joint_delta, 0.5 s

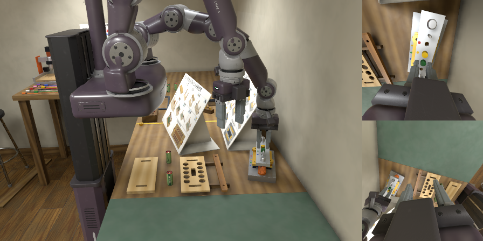R joints 2 6 37 115 0 22 61, 348 -200 1160, 0 0 -100, -89 -46 0, 55. L joints -22 67 22 57 0 33 97, 514 7 969, 1 -1 -100, 97 -25 1, 21. Torso joints 948. Base. Camera 210 -966 1488, -1 92 -39, 100 -1 -3

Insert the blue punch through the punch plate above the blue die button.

L552225587744502444446503 B500500500
